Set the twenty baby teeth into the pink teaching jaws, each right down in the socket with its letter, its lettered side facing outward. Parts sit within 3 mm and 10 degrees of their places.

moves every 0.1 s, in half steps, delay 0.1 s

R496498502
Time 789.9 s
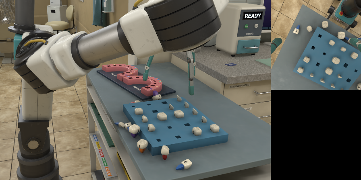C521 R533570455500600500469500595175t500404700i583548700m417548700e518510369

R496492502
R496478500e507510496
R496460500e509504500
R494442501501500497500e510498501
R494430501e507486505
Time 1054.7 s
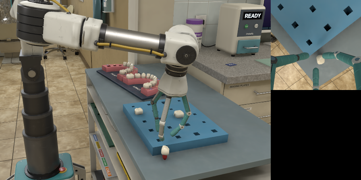C521 R525608436492599510564513424037t500475699i521512699m478513699e441522426

hold
R497500499
hold
hold
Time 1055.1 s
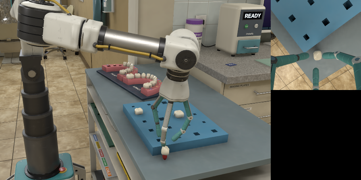C521 R525609435492599509565512425037t500475699i521512699m478513699e442523426

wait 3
R497496504
hold
hold
R497504504494498492500t500502500i498499500m503499500
R496514505486496487500t500506498i493496498m508495498
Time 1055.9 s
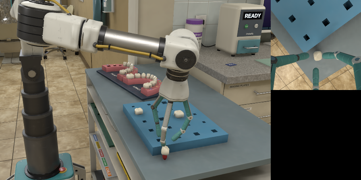C521 R525609435492599509565512425037t500475699i521512699m478513699e442523426

R494526506483496486500t500502500i498499500m502499500
R494536506486496487500i501501501m499501501
R497544504m496502501
R496544502
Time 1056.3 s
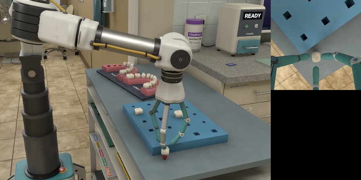C521 R525615435499600501568501426032t500477699i519511700m481512700e439521425

R496532502
hold
hold
hold
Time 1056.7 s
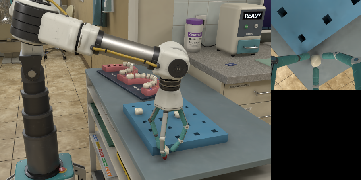C521 R525619435500600500568500426033t500477699i520512700m480512699e439522425

hold
Rt500505500i495497500m504498500
hold
Rt500505500i495497500m504498500
Rt500505500i495497500m504498500
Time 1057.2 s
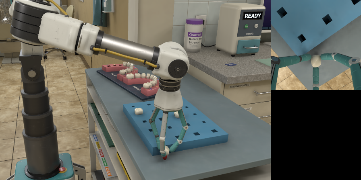C521 R525619435500600500568500426025t500482699i516509700m483510699e439522425

Rt500500501i499499500m504498500
Rt500501500i497498499m502499500
Rt500506497i491495496m507496497
Rt500512495i486492494m512493495
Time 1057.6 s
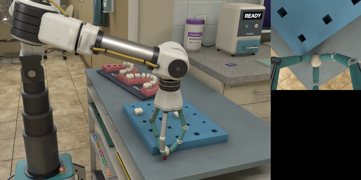C521 R525619435500600500568500426022t500482700i515509700m484509700e439522425

Rt500509497i488493496m510494496
hold
Ri489492496
hold
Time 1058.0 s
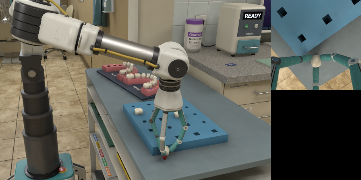C521 R525619435500600500568500426021t500483699i514509700m485508699e439522425

Rm510495497
hold
R498492501
R498472501
R497444504
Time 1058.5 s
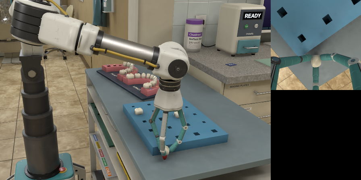C521 R525619435500600500568500426021t500483699i514509700m485508699e439522425

R496412509499502498500
R493394524500504500500
R482406564500512500500
R473432606498520501500
